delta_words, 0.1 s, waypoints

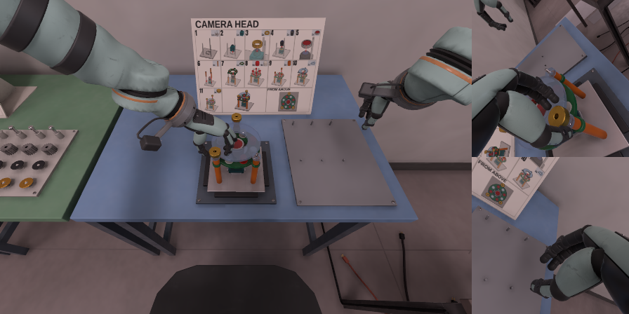R 286 306 317, 0 100 0, 35 0 94, 23, tips 13 22 105, 20 57 105, 5 57 105. L -46 355 268, 1 100 0, -98 1 -18, 34, tips 13 -16 104, 20 -63 105, 5 -63 105. Base. Head 0 48. Camera 509, 0 82 58, 100 0 0

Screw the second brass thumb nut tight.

R left 1 away 1 tipaway 0t500500500i500501500m500501500 L left 1 ccw 26t500500500i500500500m500499500 B500500500 E498495
